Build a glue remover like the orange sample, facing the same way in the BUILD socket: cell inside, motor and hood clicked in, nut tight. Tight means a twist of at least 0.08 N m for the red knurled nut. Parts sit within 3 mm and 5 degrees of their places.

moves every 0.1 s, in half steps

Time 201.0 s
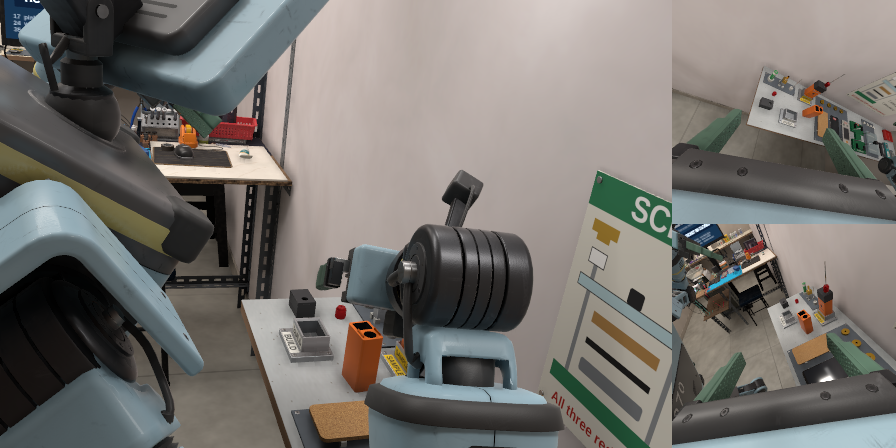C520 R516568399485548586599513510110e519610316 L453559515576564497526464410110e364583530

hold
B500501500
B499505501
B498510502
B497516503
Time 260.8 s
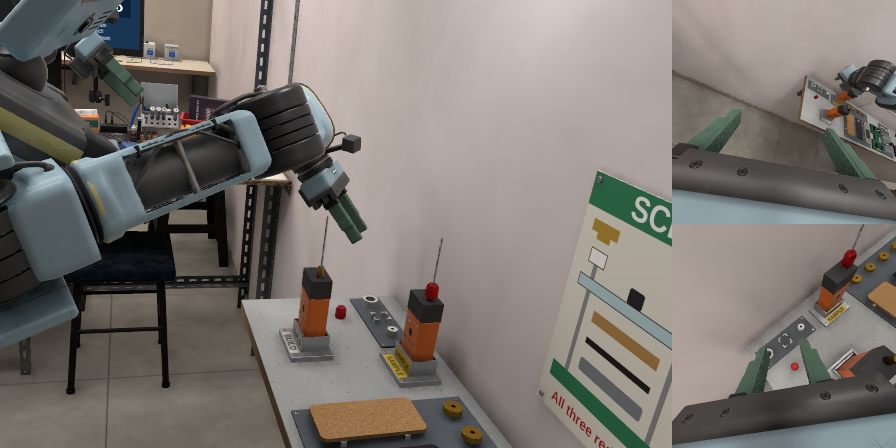C520 R519597511563576486479500402042e484541443 L409559561576564502532464412110e319583571

R498502500500500500500
hold
hold
B499503499
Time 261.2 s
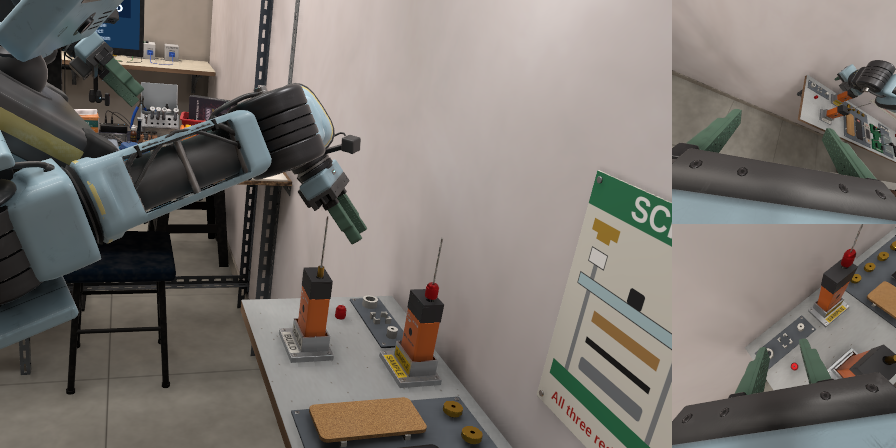C520 R519597511563576486479500402042e484541443 L409559561576564502532464412110e319583571

B498509496
B496516492
B494522489
B493527487
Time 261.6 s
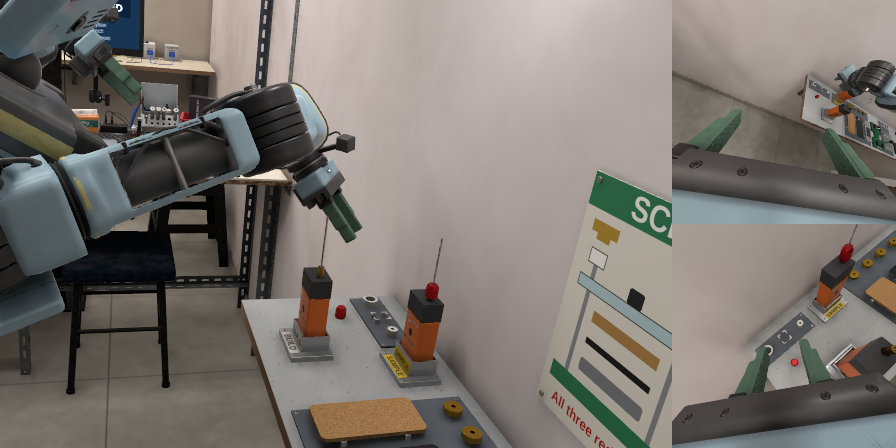C520 R516597513563577485477500403042e479541445 L407559565576564500531464412110e317583577

B492531486
B492533485
B492532485
B493531486
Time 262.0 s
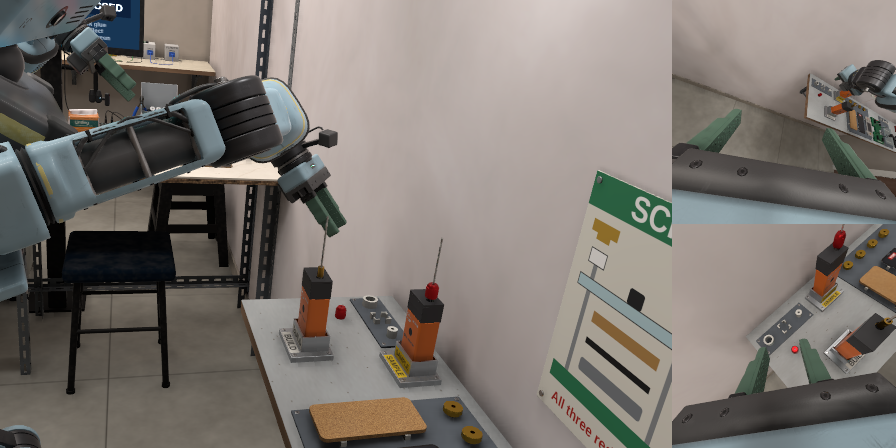C520 R509597516562576482473500404042e469541451 L403559573576564497527464411110e313583589

B493528487
B494523489
B496517492
B497510495
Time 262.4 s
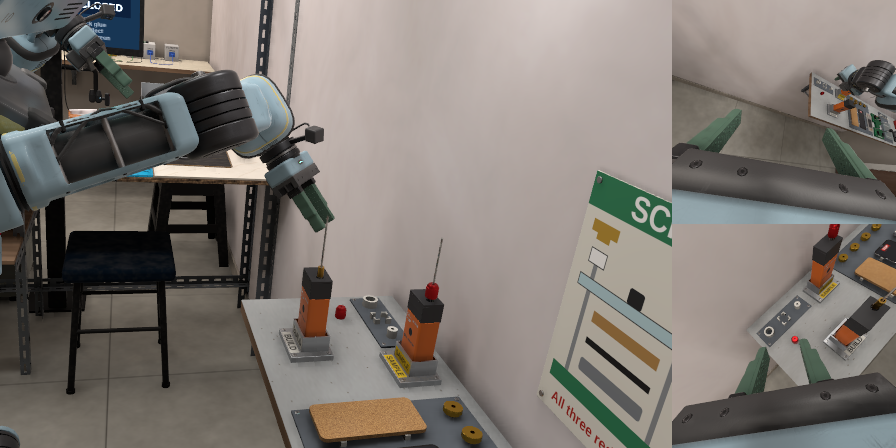C520 R503597520561576480469500405042e462541455 L399559581576564494523464410110e311583599

hold
hold
hold
hold
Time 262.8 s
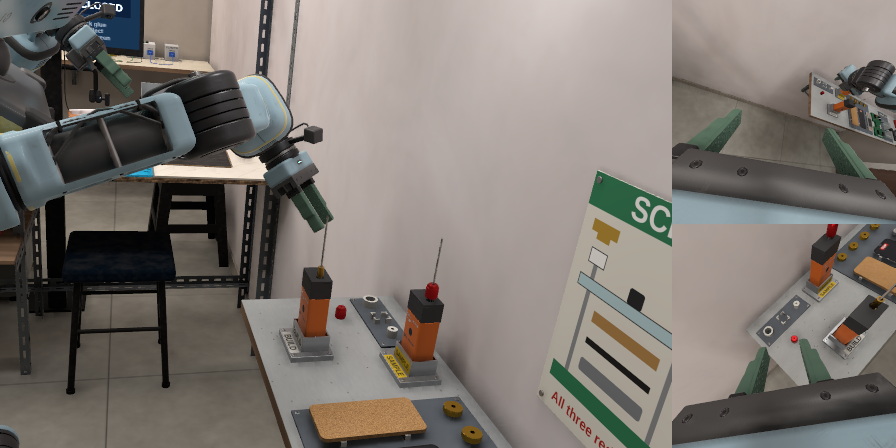C520 R503597519561577480469500405042e461541456 L399559581576564494523464409110e311583600

hold
hold
hold
R506522494
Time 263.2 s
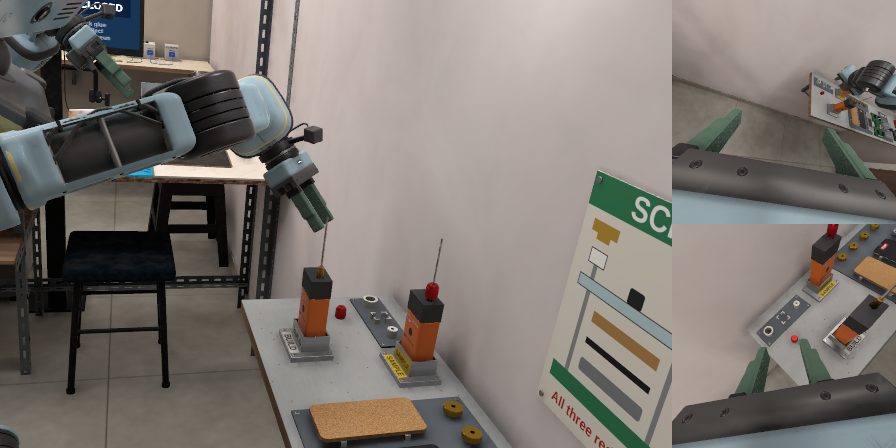C520 R503597520561576480469500405042e461541456 L399559581576564494523464409110e311583600

R510544490
R516560486
R520568485
R518574483
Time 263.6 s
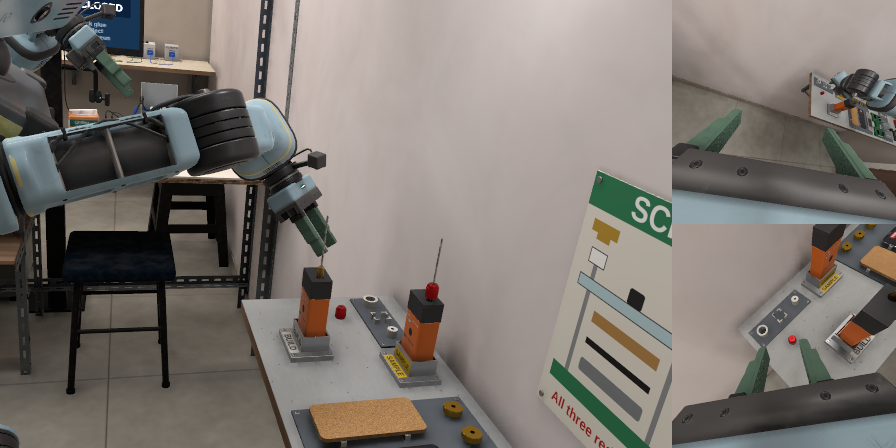C520 R506609517561576479468500405042e464548454 L399559581576564494523464409110e311583600

R518572483
R518572485
R518570485
R520560485
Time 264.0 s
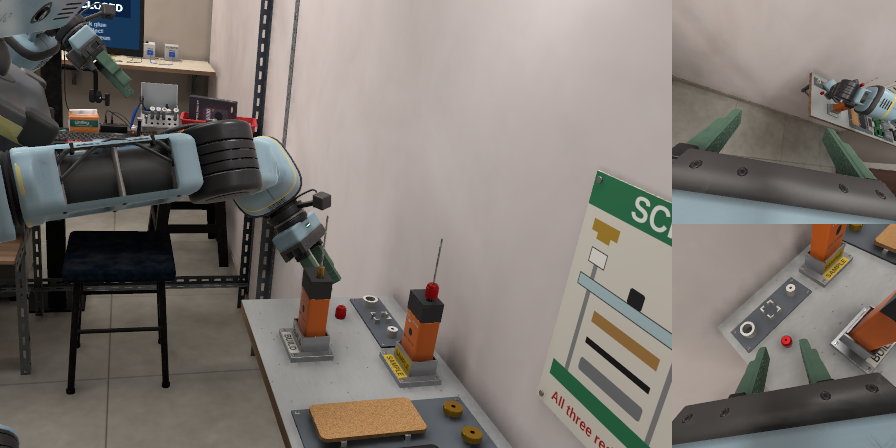C520 R511625513561576479468500405042e466557453 L399559581576564494523464409110e311583600

R522546489
R522536491
R520528493
R512516496
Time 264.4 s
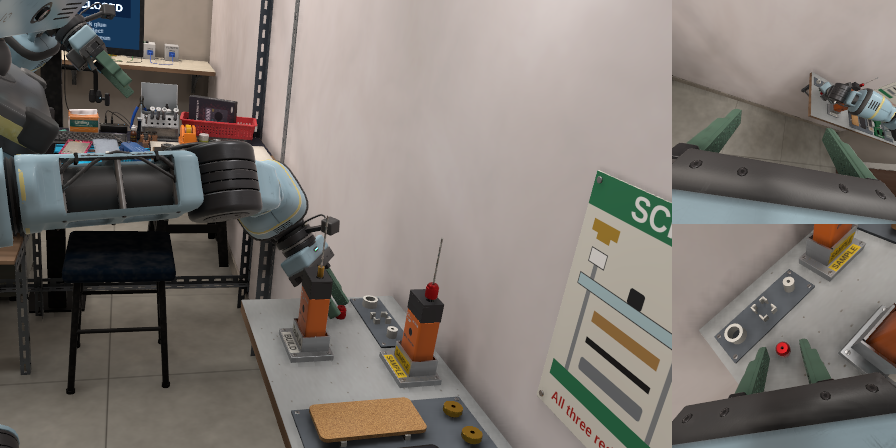C520 R516634511561576479468500405042e467563453 L399559581576564494523464409110e311583600

hold
hold
R504498500
R510496498500502502500
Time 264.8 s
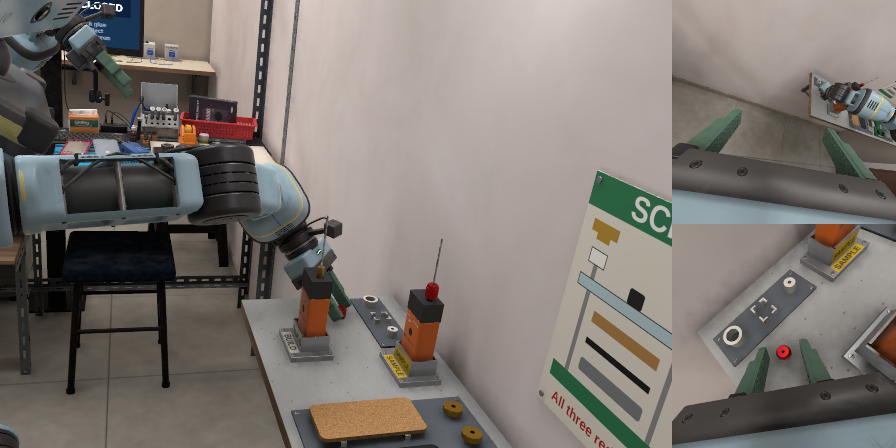C520 R516634511561576479468500405042e467563453 L399559581576564494523464409110e311583600

hold
R500500500500500500500
hold
R500498500500500500472
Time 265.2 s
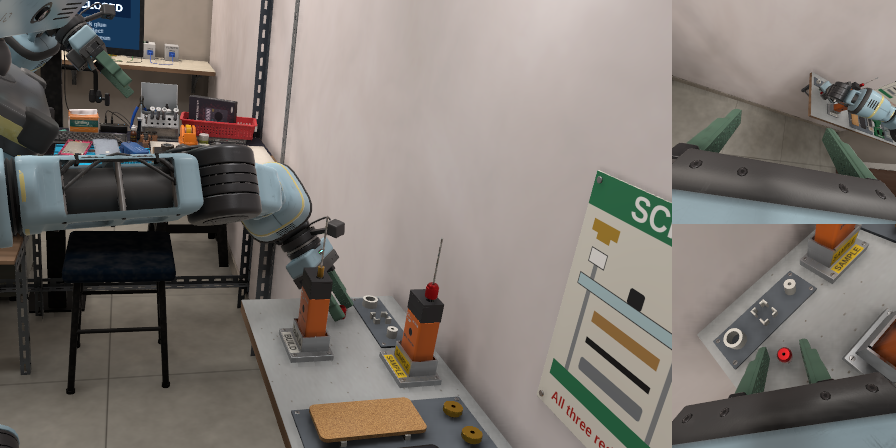C520 R517634511561577479468500405042e467563453 L399559581576564494523464409110e311583600

hold
hold
hold
hold
hold
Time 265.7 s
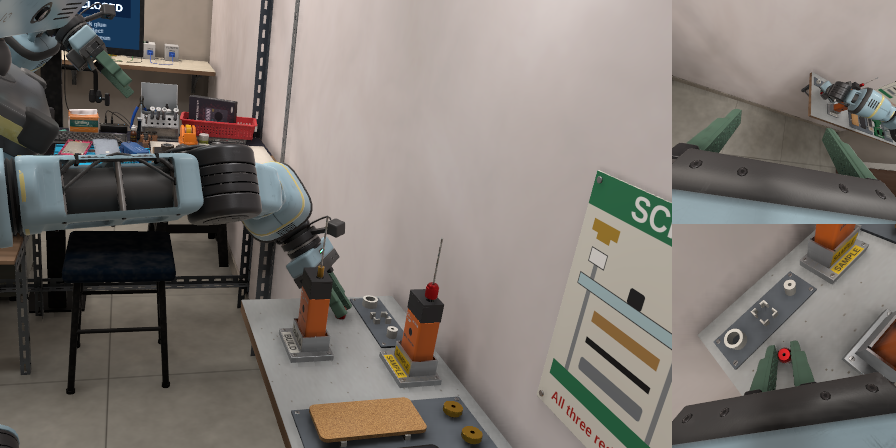C520 R517634511561577479467500405019e467563453 L399559581576564494523464409110e311583600

R500488500500500500492
R500466500
R498440494500496500500
R494422484500492500500e513434462
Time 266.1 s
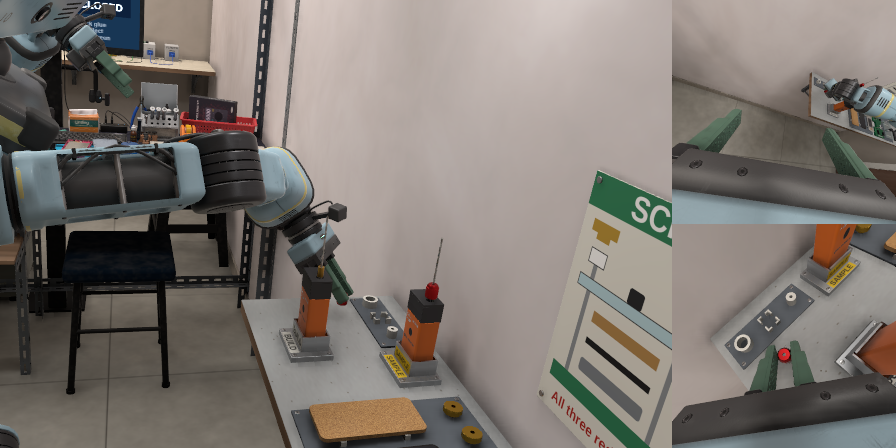C520 R517624510561577480470500405019e468558451 L399559581576564494523464409110e311583600

R491410476500490500500
R487406472500486500500
R487402470500484500500
R487402470500486500500
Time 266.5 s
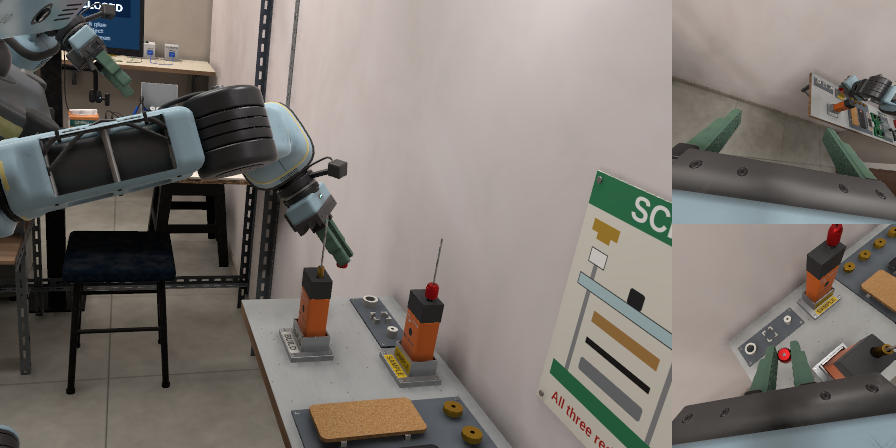C520 R514603503563576488481501402019e470542438 L399559581576564494523464409110e311583600

R487404470500486500500
R487404470500486500500e494440442
R487404472500486500500e490444446
R487408472500486500500e487450448
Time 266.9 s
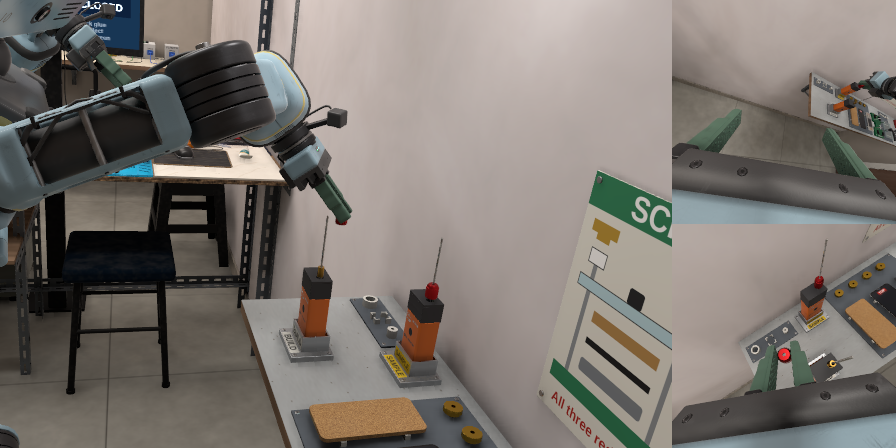C520 R511582497565576495492501400019e469529425 L399559581576564494523464409110e311583600

R491426476498488500500
R492446484498492500500
R496470490500496502500
hold
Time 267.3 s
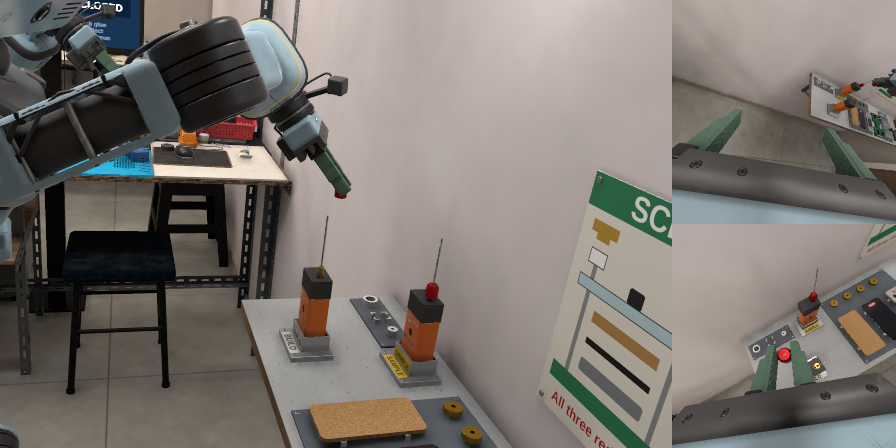C520 R509571494564577499498501400019e467523418 L399559581576564494523464409110e311583600

R500498500
hold
hold
R495504480
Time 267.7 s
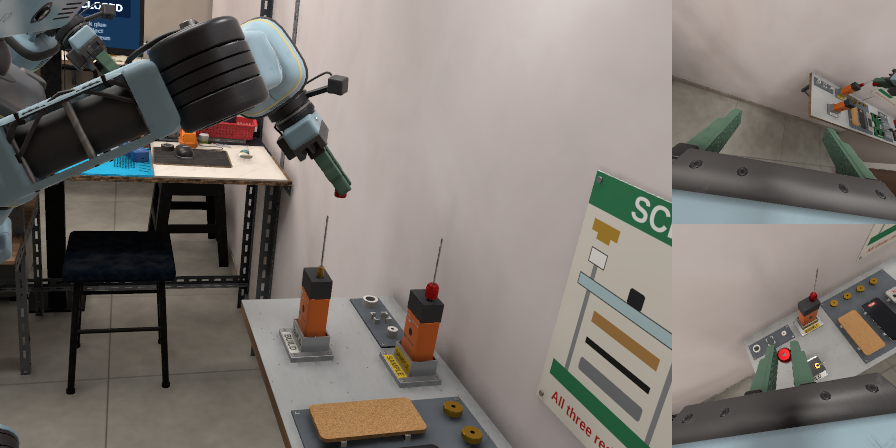C520 R509571493564577499498501400019e467523418 L399559581576564494523464409110e311583600

R487508460e507508458
R483508450e511518448
R483510452500500500500e507514452
R487514466e503508466
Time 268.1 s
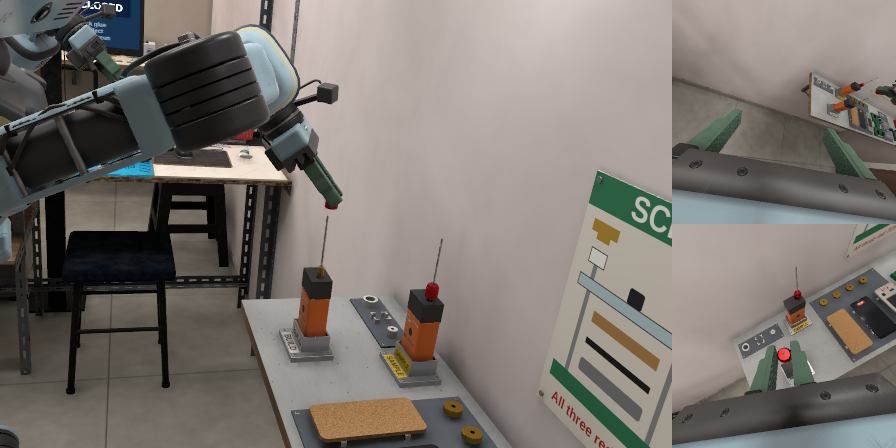C520 R506573483565576499498501400019e469526408 L399559581576564494523464409110e311583600

R493518480e503508480
R496520490498500500500
R498518498
R500510500
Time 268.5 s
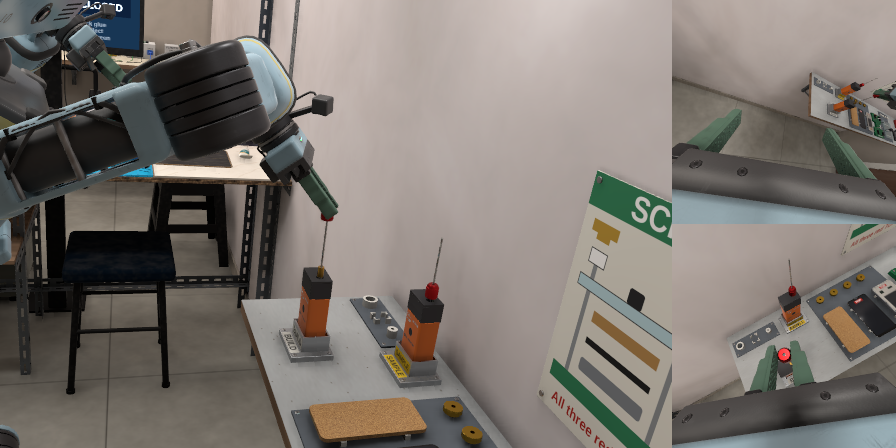C520 R505577481565576499498500400019e470527405 L399559581576564494523464409110e311583600

hold
hold
R500516498
R502532498
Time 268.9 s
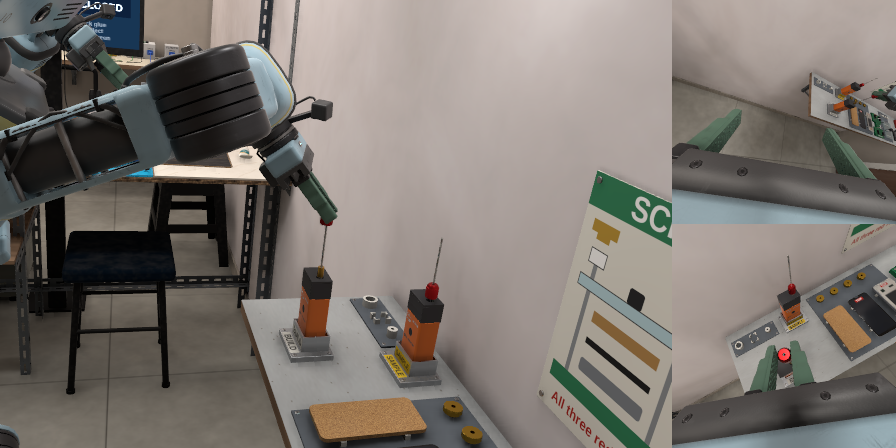C520 R505579481565576499498500400019e470528405 L399559581576564494523464409110e311583600

R502544498
R500548500
R498548500
R498544500
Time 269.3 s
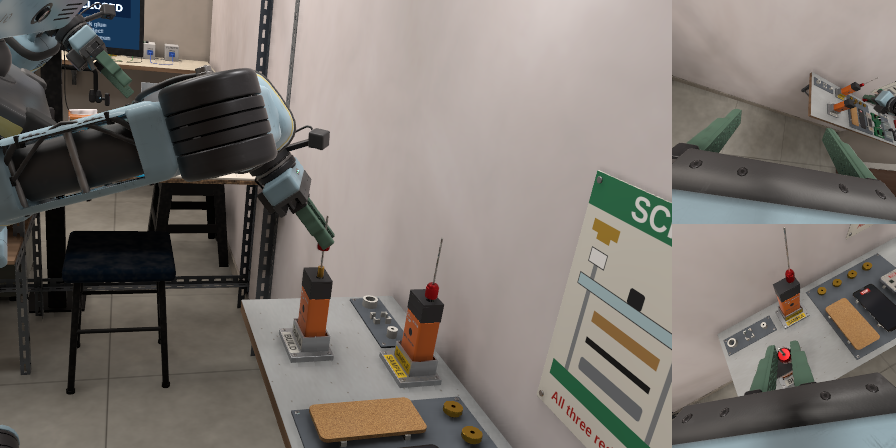C520 R505590481565576498497500400019e472533406 L399559581576564494523464409110e311583600

R498526500
R500510500
hold
hold
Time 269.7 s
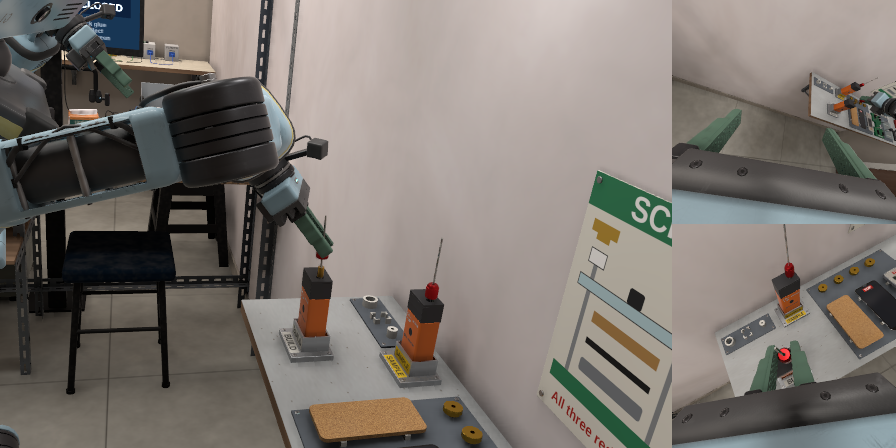C520 R505592481565576498497500400019e473535406 L399559581576564494523464409110e311583600

hold
R500508498510500502500
R502514496518500505500e501508468
R504518494518500507500
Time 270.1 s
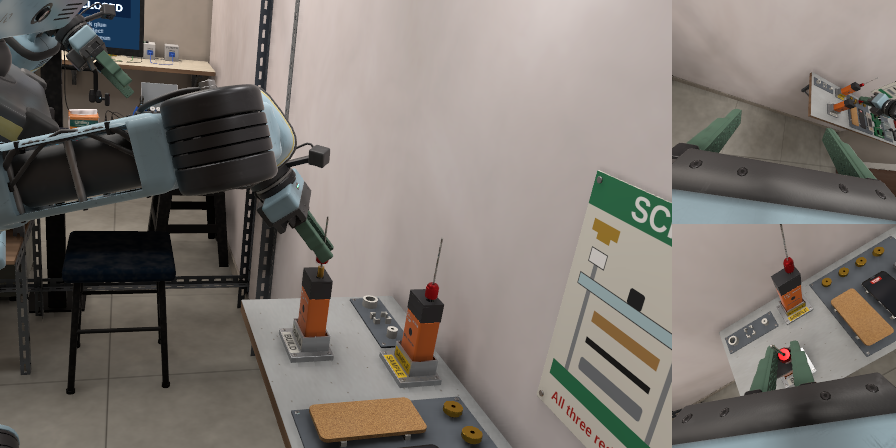C520 R505594480564577504497507400019e473536403 L399559581576564494523464409110e311583600

R502516494516496506500
R500512498510484502500
R500506502504472496500
R500504502502468494500
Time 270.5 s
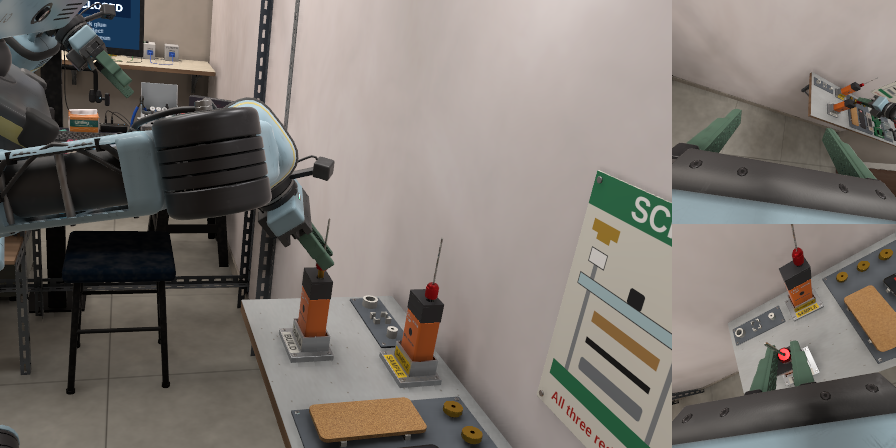C520 R506597480561577519512515402019e473539395 L399559581576564494523464409110e311583600

R498504502502466496500
R498504502502460496500
R498502504502454494500e489514450
R498502504502452494500
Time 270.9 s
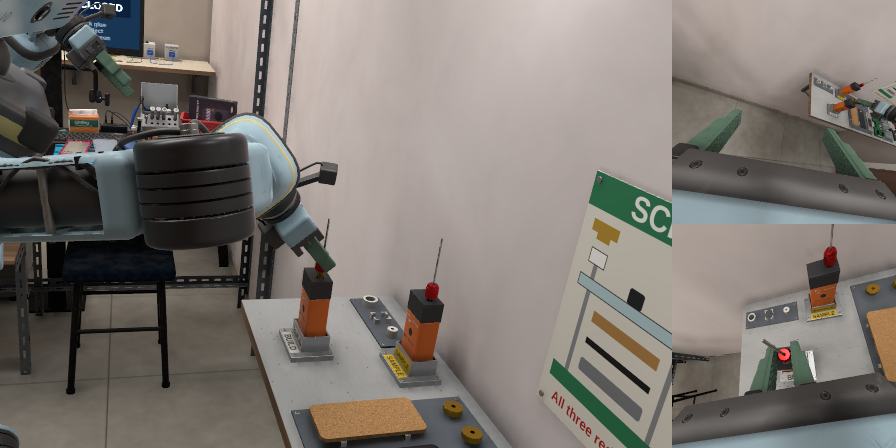C520 R506597481555574539543515411019e472543385 L399559581576564494523464409110e311583600

R496500504502452494500
R496502502502450494500
R496504504502448494500e485510460
R496504502504448494500
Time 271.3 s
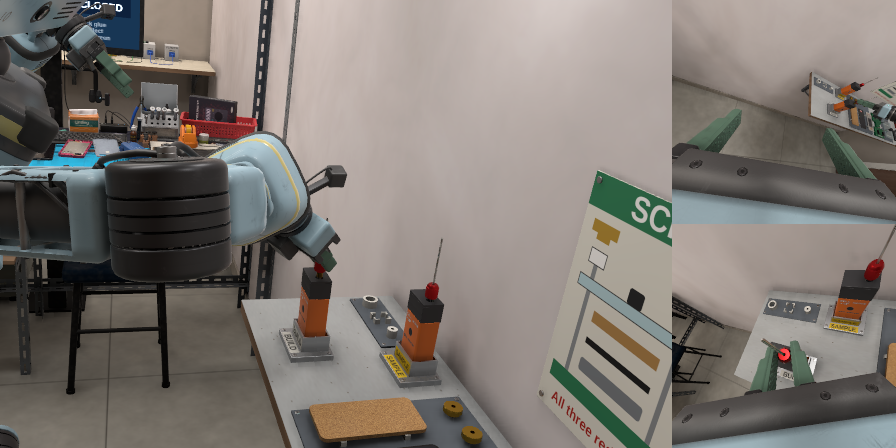C520 R505597481540570559574514434019e469546375 L399559581576564494523464409110e311583600

R496504502502448494500
R498504502498456494500
R498504502494462492500
R498502502490464492500
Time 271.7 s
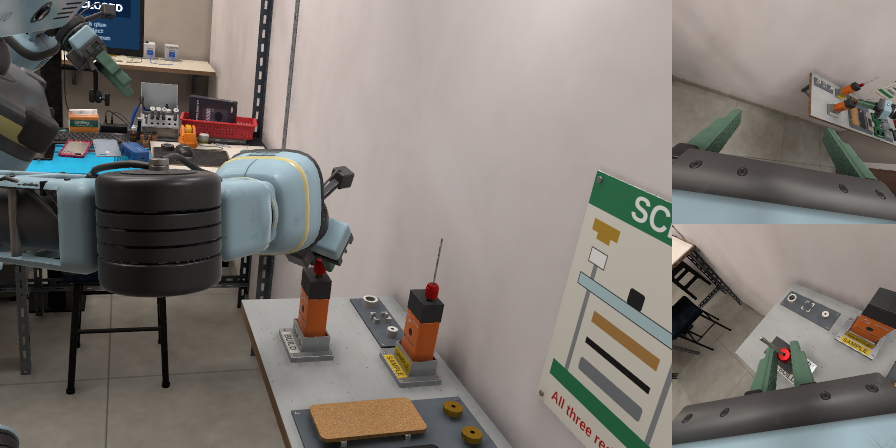C520 R504598482525569568590509458019e467548372 L399559581576564494523464409110e311583600

R498502502490468494500
R496502502492480498500
R498502502492492498500
R498502502492498498500
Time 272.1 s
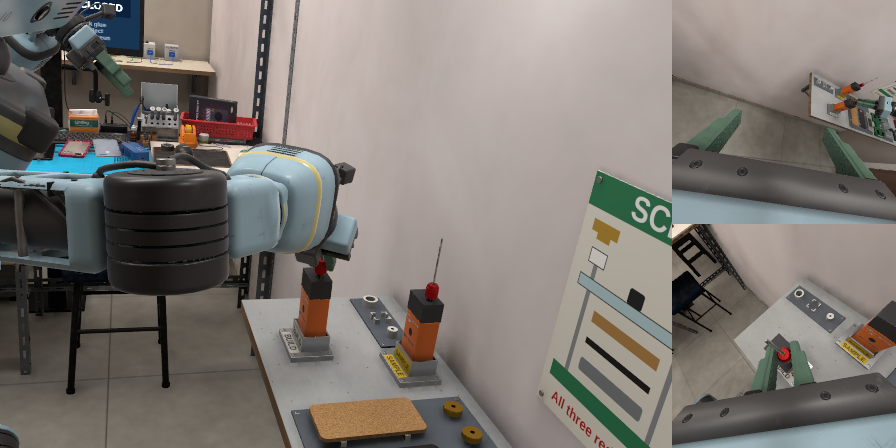C520 R504598482517573566596503472019e468548374 L399559581576564494523464409110e311583600

R500502500492500498500e502484512
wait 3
R500502500
hold
R500506500498500500500
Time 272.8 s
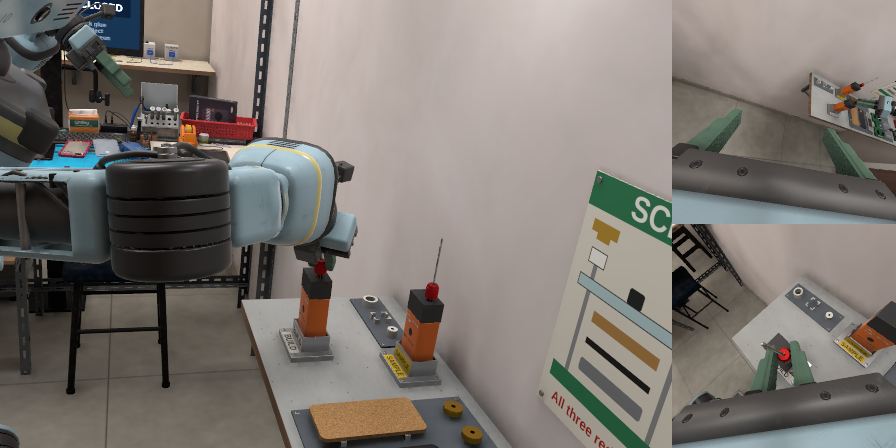C520 R504598482517575564596502472019e469546376 L399559581576564494523464409110e311583600

R500508500
hold
R498508500498500500518
hold
hold
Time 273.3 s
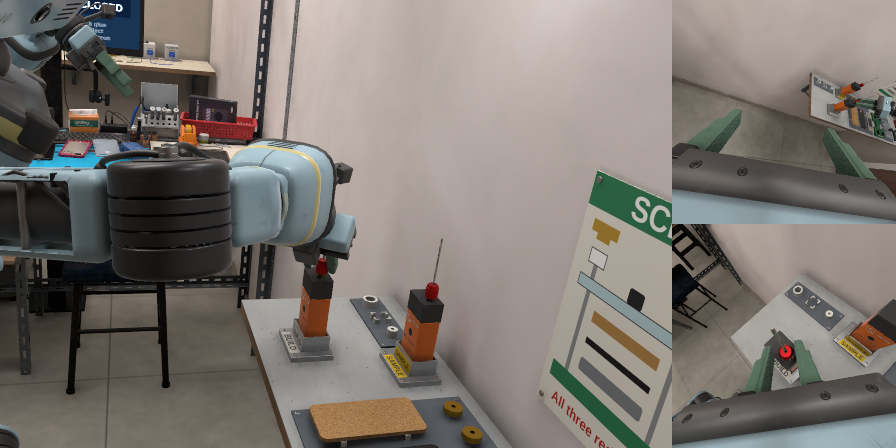C520 R504599482517575563596501472036e469546376 L399559581576564494523464409110e311583600

R502500500
R500500498500498500500
R500500498492486502500
R500498498482474503500
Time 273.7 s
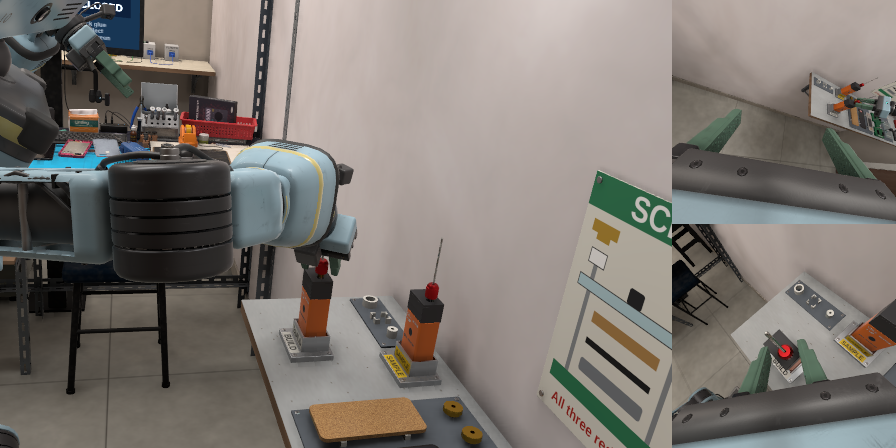C520 R504599482514577562597501476037e469546377 L399559581576564494523464409110e311583600

R500496500474460501500
R498498498470450501500
R498498496468446499500
R498496496470446495500
